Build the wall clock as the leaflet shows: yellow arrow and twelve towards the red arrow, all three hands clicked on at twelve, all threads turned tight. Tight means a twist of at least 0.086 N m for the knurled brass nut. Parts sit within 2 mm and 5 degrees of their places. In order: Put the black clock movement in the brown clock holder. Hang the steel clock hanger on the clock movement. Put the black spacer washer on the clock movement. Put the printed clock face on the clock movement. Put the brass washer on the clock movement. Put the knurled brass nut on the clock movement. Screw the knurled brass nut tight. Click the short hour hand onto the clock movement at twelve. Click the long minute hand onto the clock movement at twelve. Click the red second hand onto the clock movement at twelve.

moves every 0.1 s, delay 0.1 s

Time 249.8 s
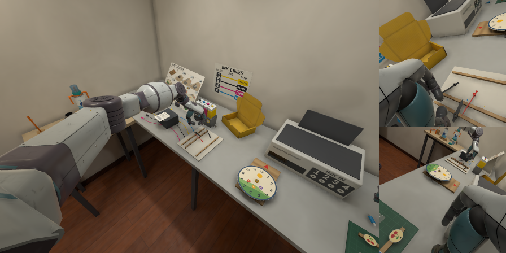C541 R683646307493599491416499554027t522525653i522590655m509554593e662557210 L508662435501599488400500491003t524459633i527425636m509446593e426580351

L500528495503499500500e498511496
L500524496e502508497
L500518498
L500512499
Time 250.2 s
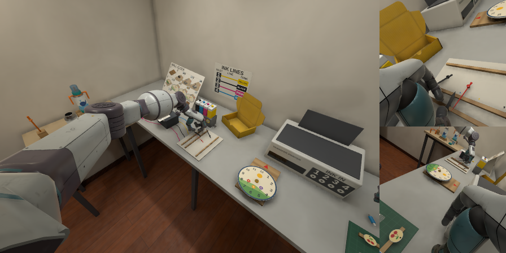C541 R683646307493599491416499554027t522525653i522590655m509554593e662557210 L508674433501600491401500490003t524459633i527425636m509446593e426585349

L501507500
L501502501
hold
hold
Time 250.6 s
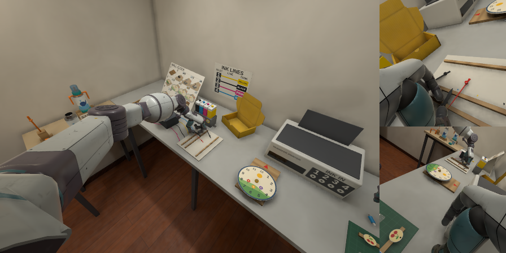C541 R683647307493599491416499554027t522525653i522590655m509554593e662557210 L508677433501600491401500490003t524459633i527425636m509446593e428587349

hold
hold
hold
Lt500496500i500504500
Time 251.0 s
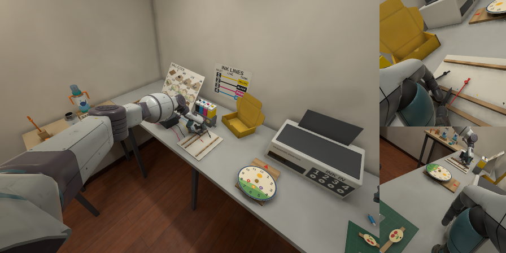C541 R683647307493599491416499554027t522525653i522590655m509554593e662557210 L508677433501600491401500490003t524459633i527425636m509446593e428587349

Lt500495500i500505500
Li501505500
Lt500496500i501505500
Lt500501499i500501499
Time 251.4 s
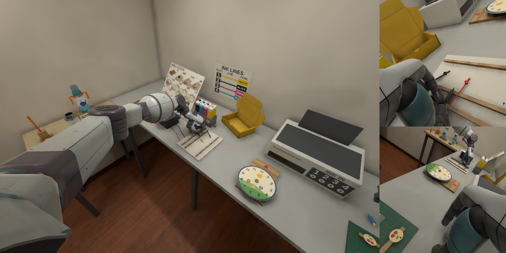C541 R683647307493599491416499554027t522525653i522590655m509554593e662557210 L508677433501600491401500490000t524455633i527429636m509446593e428587349

Lt500498498i500503498m500500498
Lt501495497i501505497m500501496
Lt501493497i501505497
Li501506497m500500496
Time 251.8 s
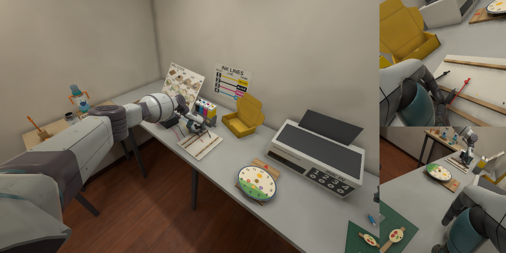C541 R683647307493599491416499554027t522525653i522590655m509554593e662557210 L508677433501600491401500490000t524456633i527430635m509446591e428587349

Lt501492497m500500496
Lm500500496
Lm500500496
hold
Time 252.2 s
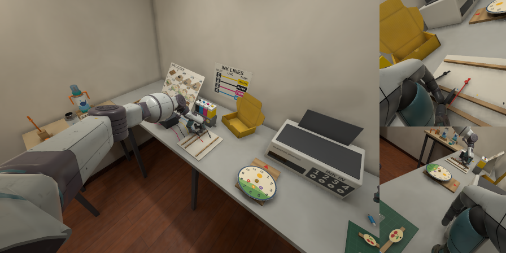C541 R683647307493599491416499554027t522525653i522590655m509554593e662557210 L508677433501600491401500490000t524455633i527430635m509446586e428587349

Lm500500496
hold
Lm500499497
hold
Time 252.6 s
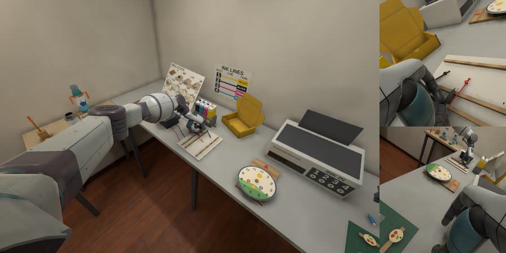C541 R683647307493599491416499554027t522525653i522590655m509554593e662557210 L508677433501600491401500490000t524455634i527430635m509446581e428587349

hold
L500496500
L500491500
L500486499
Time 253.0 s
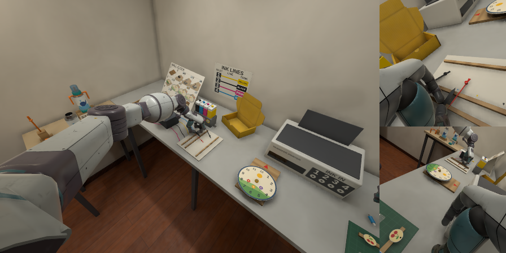C541 R683647307493599491416499554027t522525653i522590655m509554593e662557210 L508676433501600491401500490000t524455634i527430635m509445580e427586349

L502485497500498500500
L506485491499494500500
L512485483499489500500
L519485473500484500500e465480498
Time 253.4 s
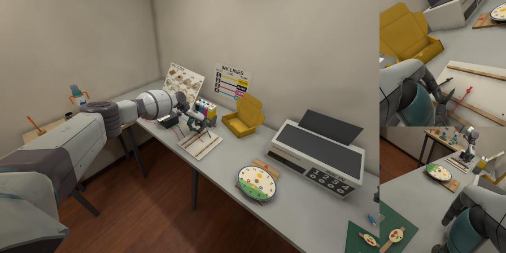C541 R683647307493599491416499554027t522525653i522590655m509554593e662557210 L511670430502600491402500482000t524455634i527430635m509445580e419582349

L524485466500480500500e467472500
L524488464500481500500e476468502
L523492466500483500500e486471503
L521494469499484499500e493473504
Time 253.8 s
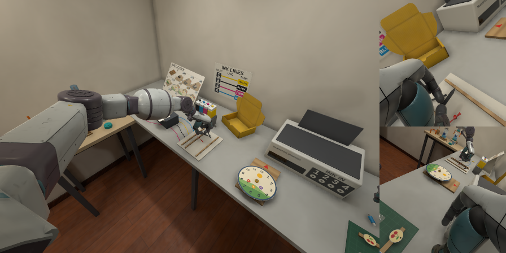C541 R683647307493599491416499554027t522525653i522590655m509554593e662557210 L519665418503600492409499459000t524455634i527430635m509445580e410573349

L522494471499484499500e500472505
L520495472499484500500e504476505
L521496471500484501500
L521498469500484501500
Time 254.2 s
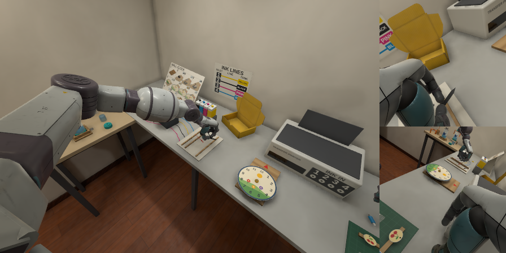C541 R683647307493599491416499554027t522525653i522590655m509554593e662557210 L528663406505600492420499440000t524455634i527430635m509445580e409562351

L525497465500482500500
L529496461499479500500
L533497455500477500500e518522501
L536497451500475500500e529523503
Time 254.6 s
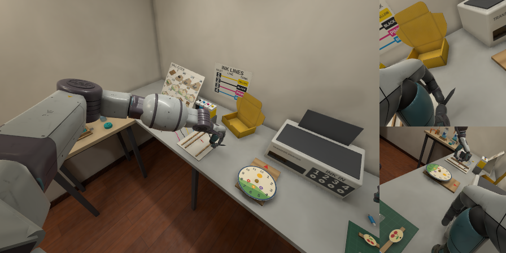C541 R683647307493599491416499554027t522525653i522590655m509554593e662557210 L540661389508599493442499419000t524455634i527430635m509445580e414568351

L538498449500473500500e539524504
L538500447500472501500e549526504
L538501447500472501500e558527502
L538502447500472502500e565527498
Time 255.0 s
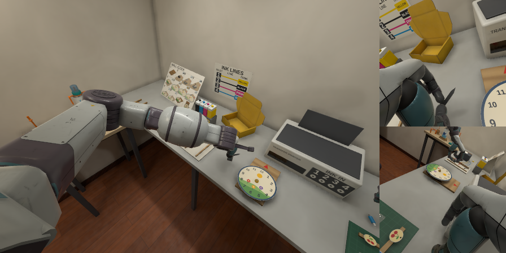C541 R683646307493599491416499554027t522525653i522590655m509554593e662557210 L553660370511599495472499404000t524455634i527430635m509445580e425575352

L538503448500473502500e569528494
L537504448500473502500t502492496i501506498m500499499e572529489
L533505453500475502500e566528485
L527505462500478502500e556524484
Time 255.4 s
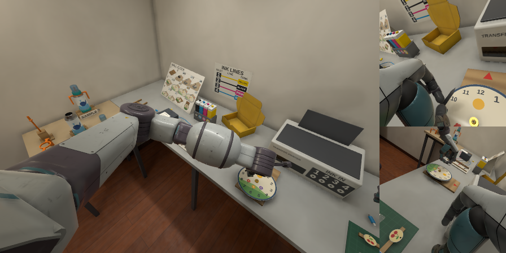C541 R683647307493599491416499554027t522525653i522590655m509554593e662557210 L570662348512599500514498401000t524455634i527430636m509444579e457589349

L517504476499485501500
L507504488499493501500
L501501498500498501500
hold
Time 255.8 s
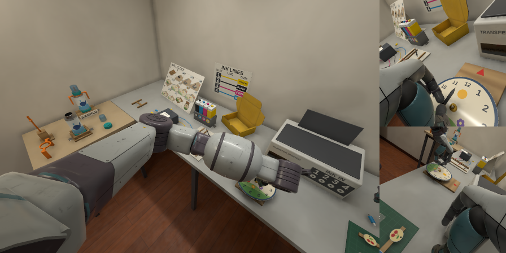C541 R683647307493599491416499554027t522525653i522590655m509554593e661557210 L574663341512599501528497404000t524455634i527430636m509444579e466594345

hold
L503502501499498503500
L506504502497495506500
L509506503496493509500
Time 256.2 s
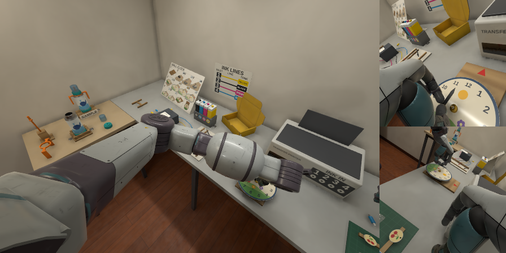C541 R683646307493599491416499554027t522525653i522590655m509554593e662557210 L575663342507600499531497405000t524455634i527430636m509444579e470594344

L509507504496492510500
L507506503497494508500
L503504502
L500503501
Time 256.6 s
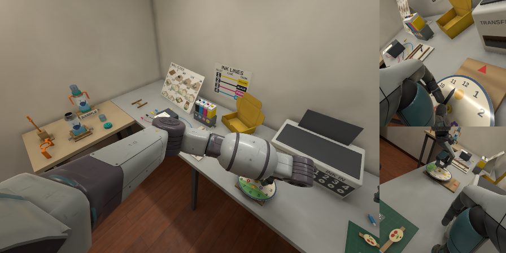C541 R683647307493599491416499554027t522525653i522590655m509554593e661557210 L577666343497600495539496408000t524455634i527430636m509444579e478595341

L499503500
L500504500
L501504500
L501504500
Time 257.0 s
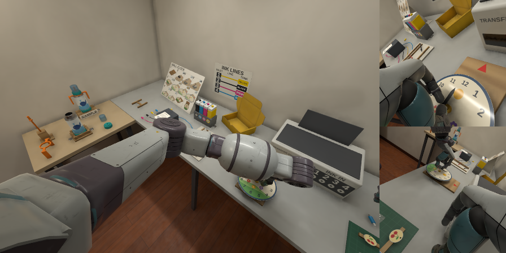C541 R683646307493599491416499554027t522525653i522590655m509554593e662557210 L578667343497600495539497408000t524455634i527430636m509444579e479596341

L500503499
hold
hold
hold
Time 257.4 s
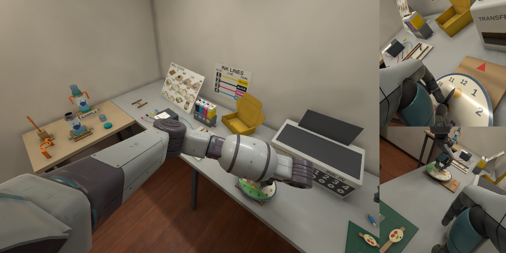C541 R683647307493599491416499554027t522525653i522590655m509554593e662557210 L578668343497600495539497408000t524455634i527430636m509444579e479596341

hold
L500501501
hold
L500502501
hold
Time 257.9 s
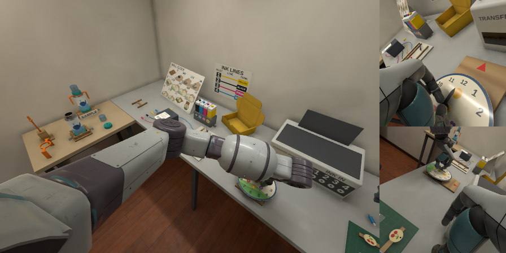C541 R683647307493599491416499554027t522525653i522590655m509554593e662557210 L578668343497600495539497408000t524455634i527430636m509444579e479596341

L500502500
hold
L499501500
L499501500e501497501
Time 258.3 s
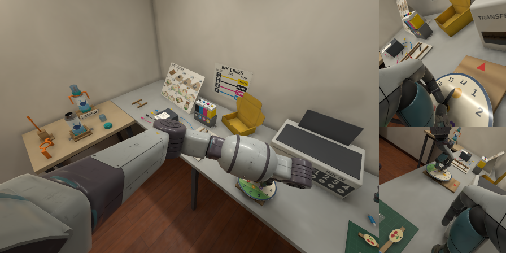C541 R683647307493599491416499554027t522525653i522590655m509554593e662557210 L578669343497600495539497408000t524455634i527430636m509444579e479597341

hold
L500502499
hold
hold
